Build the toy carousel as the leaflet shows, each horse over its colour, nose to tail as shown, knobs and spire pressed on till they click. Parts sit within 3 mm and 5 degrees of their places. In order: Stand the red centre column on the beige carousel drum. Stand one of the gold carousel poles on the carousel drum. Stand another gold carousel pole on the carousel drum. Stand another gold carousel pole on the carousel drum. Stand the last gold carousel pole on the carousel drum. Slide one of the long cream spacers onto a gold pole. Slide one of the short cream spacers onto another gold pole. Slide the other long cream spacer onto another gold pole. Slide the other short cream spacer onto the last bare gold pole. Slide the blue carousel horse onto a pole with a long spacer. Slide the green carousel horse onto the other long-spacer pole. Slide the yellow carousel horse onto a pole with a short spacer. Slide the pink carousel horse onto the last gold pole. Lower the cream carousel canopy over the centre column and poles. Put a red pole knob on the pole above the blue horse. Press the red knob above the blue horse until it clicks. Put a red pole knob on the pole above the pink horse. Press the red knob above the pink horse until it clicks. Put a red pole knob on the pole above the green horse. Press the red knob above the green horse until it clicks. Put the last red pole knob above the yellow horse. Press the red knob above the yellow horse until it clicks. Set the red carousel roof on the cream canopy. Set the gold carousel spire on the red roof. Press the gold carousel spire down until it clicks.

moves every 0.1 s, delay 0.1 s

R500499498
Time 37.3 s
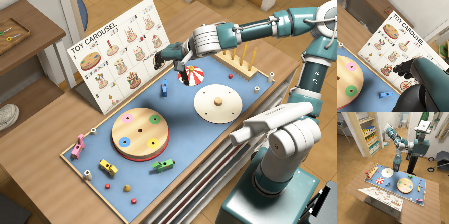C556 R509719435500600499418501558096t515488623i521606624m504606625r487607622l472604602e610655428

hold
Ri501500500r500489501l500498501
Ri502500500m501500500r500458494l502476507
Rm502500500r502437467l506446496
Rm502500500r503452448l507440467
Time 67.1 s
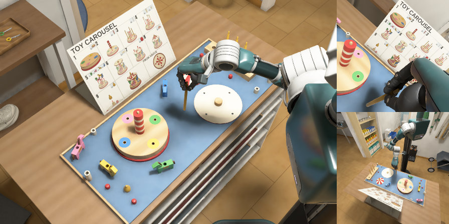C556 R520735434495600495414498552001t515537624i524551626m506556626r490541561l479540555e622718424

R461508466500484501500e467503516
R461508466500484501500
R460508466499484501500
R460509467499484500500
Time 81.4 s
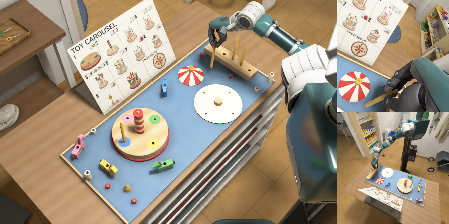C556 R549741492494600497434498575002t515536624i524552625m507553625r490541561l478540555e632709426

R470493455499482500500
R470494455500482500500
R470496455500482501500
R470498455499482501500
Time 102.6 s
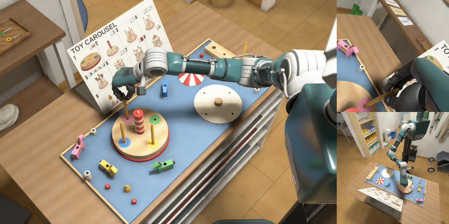C556 R468747433495600499402495521002t515538624i524555625m507554625r490541560l479541555e575717437

R501503499
R501503498
R501503498
R501502499
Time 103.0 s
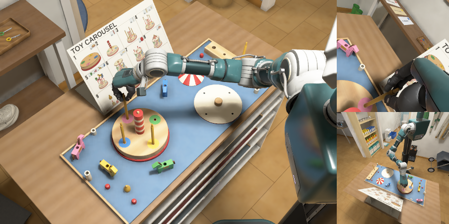C556 R467748433495600498402495521002t515538624i524555625m507554625r490541560l479541555e575718437

hold
hold
hold
R502505499
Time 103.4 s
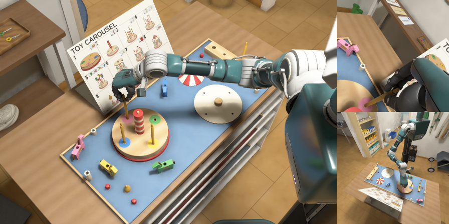C556 R467749433495600499402495521002t515538624i524555625m507554625r490541560l479541555e575718436

R502510499500500501500
R502513499
R501512499
R501507499
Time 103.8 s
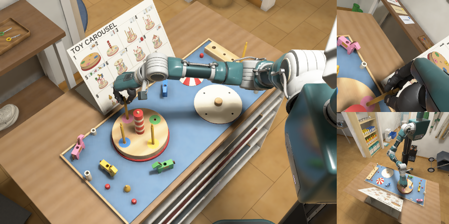C556 R468754433494600498402494521002t515538624i524555625m507554625r490541560l479541555e577719435

hold
hold
hold
R501500499t500503500m500499500
Rt500501500i500499500m500499500
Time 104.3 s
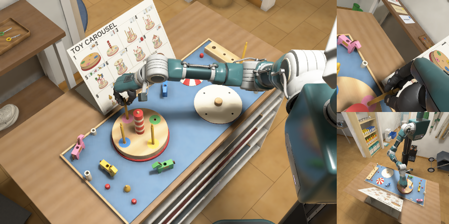C556 R468755433494600498402494521002t515538624i524555625m507554625r490541560l479541555e577719435

Rt500499500i500501500m500501500
Rt500498500i500502500m500502500
Rt500498500i500503500m500503500
Rt500497500i500503500m500503500
Rt500492500i500508500m500509500r500500502l500500502
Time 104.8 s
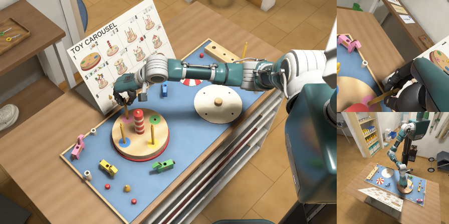C556 R468755433494600498402494521006t515535625i524557625m507556626r490541560l479541555e577719435

Ri500509500m500510500l500499503
Rt500494500m500507500r500500503l501498503
Rl501499503
Rr500500502l500500502
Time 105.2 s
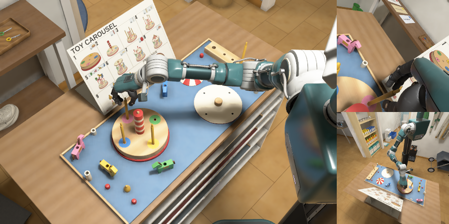C556 R468755433494600498402494521023t515528625i524566625m507566626r490541562l478539557e577719435

Rr500500502l500500501
R501492499
R501479499r500499501
R507468502r500499501
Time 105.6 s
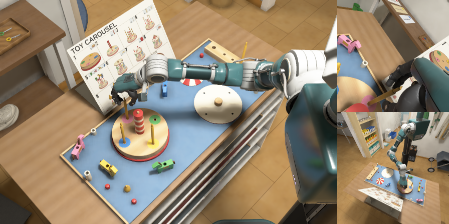C556 R468754433494600498402494521025t515527625i524567625m507567626r490541565l478539559e577719435

R516465508500498500500
R529473516499496499500
R540487522499495499500
R545498526499494500500
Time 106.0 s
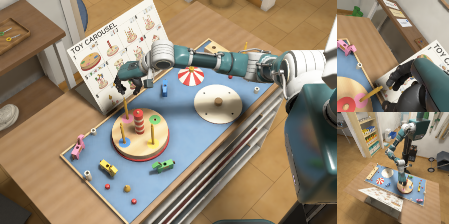C556 R474741437494600498402495519025t515527625i524567625m507567626r490540566l478539559e582714442

R546501527499493500500
R546501527499494499500
R546502527500494499500
R546502527500494499500
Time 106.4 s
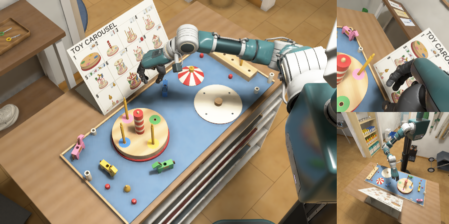C556 R494741450495600496401495510025t515527625i524567625m507567626r490540566l478539559e602707446

R547502527499494499500
R547502527499494499500
R547502528500494499500
R546502528500494499500
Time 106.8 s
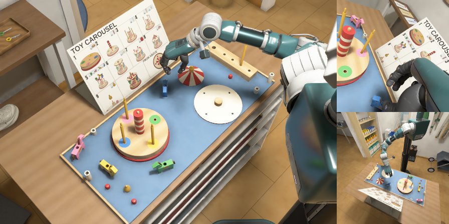C556 R514742462495600495400495500025t515527625i524567625m507567626r490540566l478539559e618702444

R546502527499494499500
R546502527499494499500
R546502527500494499500
R545502527500494498500
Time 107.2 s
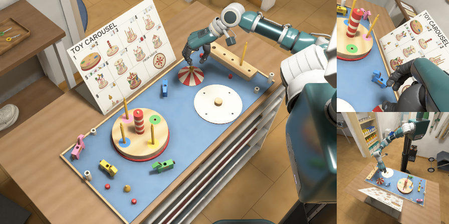C556 R534743475496600494400495491025t515527625i524567625m507567626r490540566l478539559e628700440

R545502527500494498500
R545502528500493499500
R546502527499493499500
R545502527499494498500
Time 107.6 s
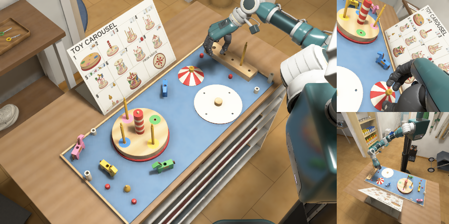C556 R554744487497600493402496482025t515527625i524567625m507567626r490540566l478539559e633697438

R545501527500494498500e494495508
R543501525500494499500e490498509
R539502522500495499500e489495513
R532501519500496498500
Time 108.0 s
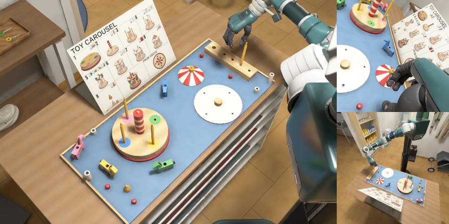C556 R573745499498600492404496473025t515527625i524567625m507567626r490540566l478539559e632695441

R524500514500496498500
R514500508
R505500502
R500499499
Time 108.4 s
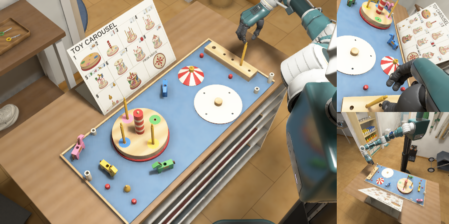C556 R584746506499600492405497468025t515527625i524567625m507567626r490540566l478539559e629692444

hold
hold
R499500499
R499501499
R498509500501499501500
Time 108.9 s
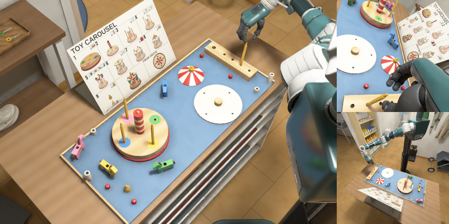C556 R585746507500600492405497468025t515527625i524567625m507567626r490540566l478539559e629691445

R497517500
R498521500501499501500
R499520500
R499516499
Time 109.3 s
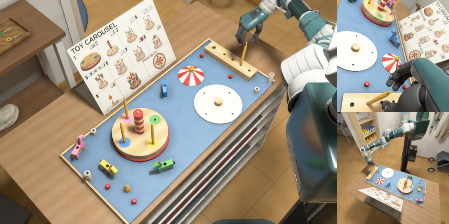C556 R584752507499600493406496467025t515527625i524567625m507567626r490540566l478539559e627693445

R499512498
hold
hold
R499499498
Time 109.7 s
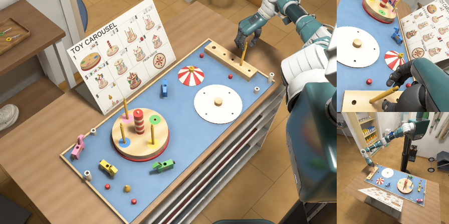C556 R584758507498600493406496467025t515527625i524567625m507567626r490540566l478539559e625695445

hold
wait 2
R498499498
hold
R498500498
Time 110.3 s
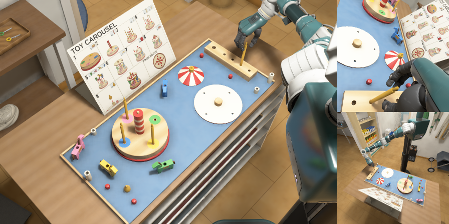C556 R584757507498600493406496467025t515527625i524567625m507567626r490540566l478539559e625695445

hold
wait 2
Rt500507500i500495500m500494500
hold
Rt500507500i500495500m500494500
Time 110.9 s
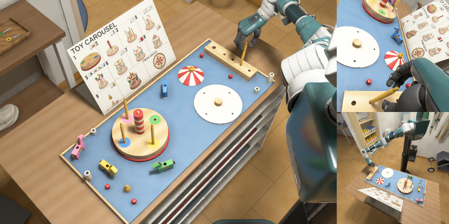C556 R583758507498600493406496467022t515528625i524566625m507565626r490540566l478539559e625695445

Rt500506500i500495500m500494500
Rt500506500i500495500m500494500
Rt500506500i500495500m500494500
Rt500506500i500494500m500494500
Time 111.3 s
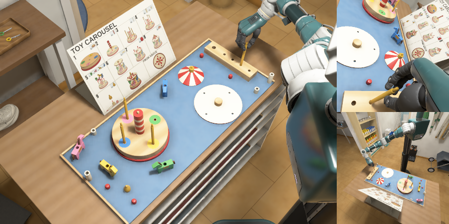C556 R583758507498600493406496467006t515537625i524559626m507557626r490540566l478539559e625695445

Rt500504499i499499500m500498499
Rt501508497i499497498m499498498r500500499l500500499
Rr500500497l501500497
Rt501508498i499495499m500497499
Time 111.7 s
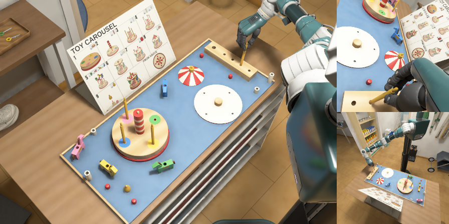C556 R584758507498600493406496467001t515539625i524558626m506554626r490540566l478539559e625695445

Rt501506499i499495499r500500497l501501497
R499498498r500501498
R499497498r500501498l500501499
R499490498t501506498m500499500
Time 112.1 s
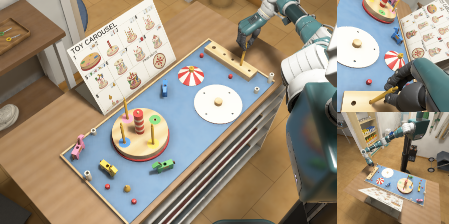C556 R583758507498600493406496467000t515541625i524558626m506553625r490540562l479540555e625695445

R499480499
R491475493
R478477482
R467482473500501500500
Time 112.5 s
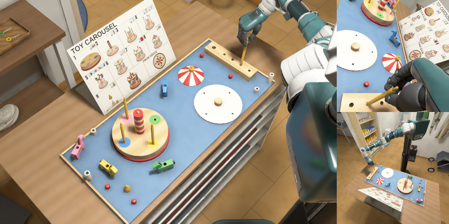C556 R582751506498600493406496467000t515541625i525558626m507553626r490541561l479540555e627694444

R461489468e506508490
R458494465e502509492
R457495465499500501500e499509494
R457495465i498494498
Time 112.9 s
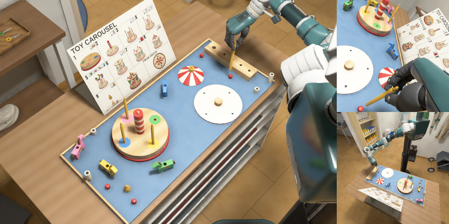C556 R567745494499600494405497467000t515541625i525558626m506553626r490541561l479540555e631697439

R457496465r500501499l500500499
R457497465
R457497465500501501500
R457497465
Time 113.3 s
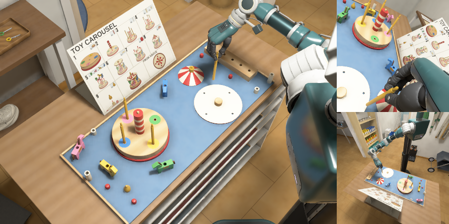C556 R549743479499600493405497467000t515540625i524558626m506553626r490542560l478540554e630701437

R458499465
R458500465
R458500465
R458501465
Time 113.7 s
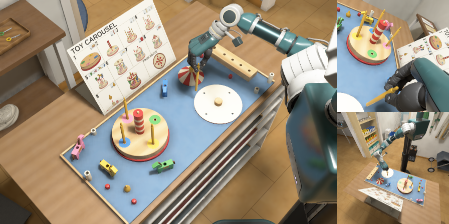C556 R529743462499600493405497468000t515540625i524558626m506552626r490542560l478540554e622705439

R458502465
R458502465
R459502466
R461502467500501501500
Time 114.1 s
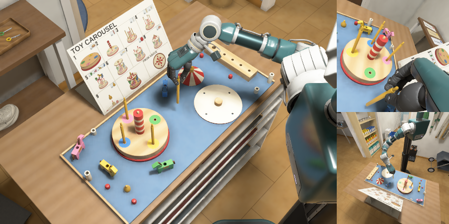C556 R513744449499600493405497468000t515540625i524558626m506552626r490542560l478540554e613707442

R464502470
R470502474
R478501481
R487501488
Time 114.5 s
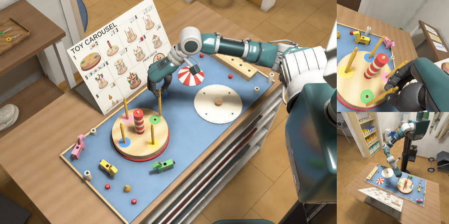C556 R496745435499600493405497469000t515540625i524558626m506553626r490542560l478540554e599710444

R496500494
hold
R502499499500500501500
R501499499
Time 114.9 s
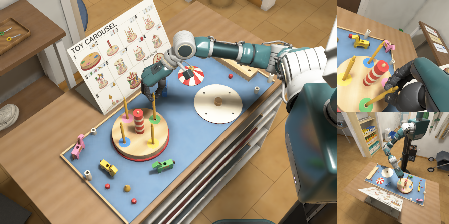C556 R494745433499600493405497469000t515540625i524558626m506552626r490542560l478540554e598710444

R501500499
R501502500
R501504500
R501504499
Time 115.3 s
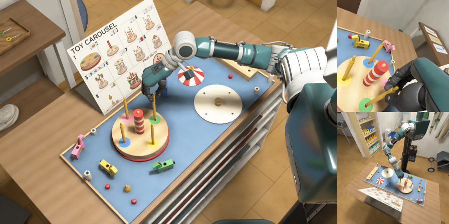C556 R494746433498600493405496469000t515540625i524558626m506552626r490542560l478540554e598710444

R501503499
R501503499
R501503499
R501503499
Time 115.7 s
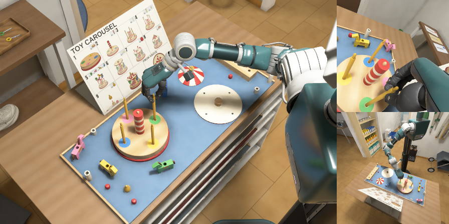C556 R494748433498600493405496469000t515540625i524558626m506552626r490542560l478540554e598711443

R501503499
hold
hold
hold
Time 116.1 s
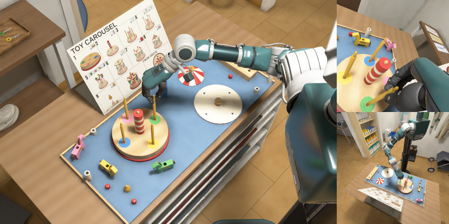C556 R494749433498600493405496469000t515540625i524558626m506552626r490542560l478540554e598711443

hold
hold
R503499499
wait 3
R501503500
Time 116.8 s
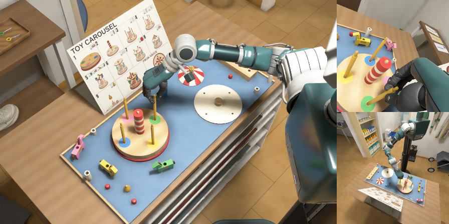C556 R495749433498600493405496469000t515540625i524558626m506552626r490542560l478540554e599711443

R501507500500500499500
R501509499
R501509499
R501509499
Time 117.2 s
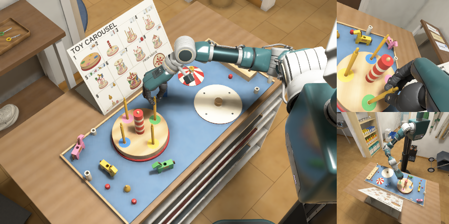C556 R495752434499600492405497469000t515540625i524558626m506552626r490542560l478540554e599712443

R501508499
R501505499
hold
hold
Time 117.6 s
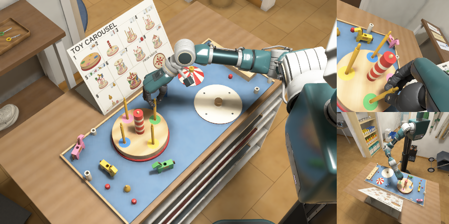C556 R495755434499600492405497469000t515540625i524558626m506552626r490542560l478540554e599713442

Rt501503499i500497499m499500500
Rt501500500i500500501m500500501
Rt500499500i500501500m500501500
Rt500498500i499501500m501502500
Rt500498500i499502499m500503500
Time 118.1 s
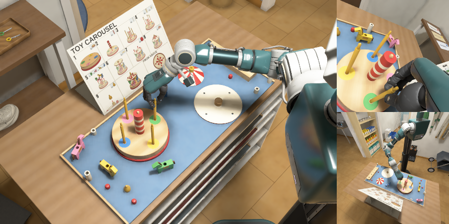C556 R495755434499600492405497469002t515539625i524559627m506553626r490542560l478540554e599713442

Rt500497500i500503499m500504500
Rt500492500i500508499m500511500r500500502l500500502
Rt500489499i500510499m500512499r500498503l500499504
Ri500506500m500509500r500498503
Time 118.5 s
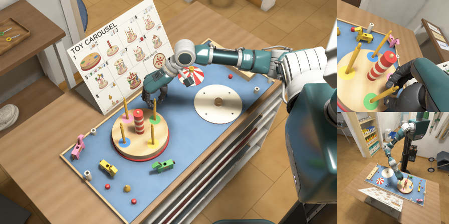C556 R495755434499600492405497469015t515533625i524565625m506561625r490542561l478540555e599713442

Ri500500501r500499503l501499503
Ri500498500m500501500
Ri500498500r500500502
R501493499
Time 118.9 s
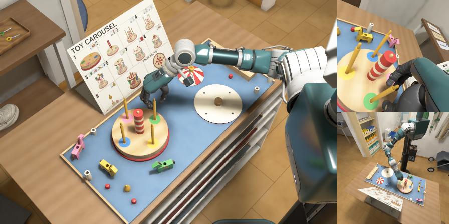C556 R495755434499600492405497469026t515527624i524567626m506567625r490540565l479539559e599713442

R501481499
R500475499
R500475498
R500482498
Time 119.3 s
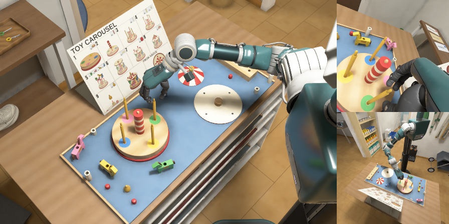C556 R495747434499600493405497469026t515527624i524567626m506567625r490540566l479539559e599711443

R501491499
hold
R501500499
hold
hold
